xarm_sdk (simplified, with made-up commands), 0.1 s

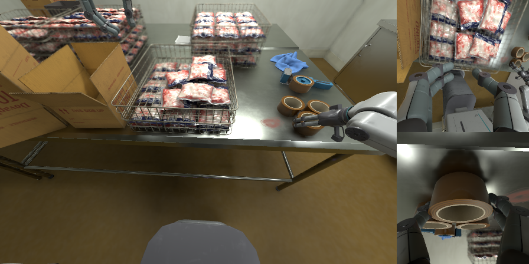R 593 -456 33, 53 5 -84, -8 100 0, 95, tips 0 -61 145, 12 52 147, -12 51 147. L 611 230 375, 11 -28 -95, 16 -94 29, 34, tips 0 26 146, 12 -25 147, -12 -25 147. Camera 189 4 483, 59 4 -80, 5 -100 -1
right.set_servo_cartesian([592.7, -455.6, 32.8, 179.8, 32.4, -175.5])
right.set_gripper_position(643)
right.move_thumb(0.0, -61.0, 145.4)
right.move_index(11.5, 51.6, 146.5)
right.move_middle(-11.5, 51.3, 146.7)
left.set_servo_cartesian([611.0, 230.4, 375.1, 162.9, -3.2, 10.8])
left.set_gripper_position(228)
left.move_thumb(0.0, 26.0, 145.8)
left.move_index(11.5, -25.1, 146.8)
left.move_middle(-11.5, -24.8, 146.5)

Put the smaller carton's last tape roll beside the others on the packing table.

right.set_servo_cartesian([592.7, -455.7, 32.1, 179.9, 32.5, -175.4])
right.set_gripper_position(541)
right.move_thumb(0.0, -32.3, 145.6)
right.move_index(11.5, 28.0, 145.5)
right.move_middle(-11.5, 27.6, 144.8)
left.set_servo_cartesian([611.0, 230.4, 375.1, 162.8, -3.2, 10.8])
left.set_gripper_position(226)
left.move_thumb(0.0, 25.4, 145.7)
left.move_index(11.5, -25.2, 146.7)
left.move_middle(-11.5, -25.3, 146.5)
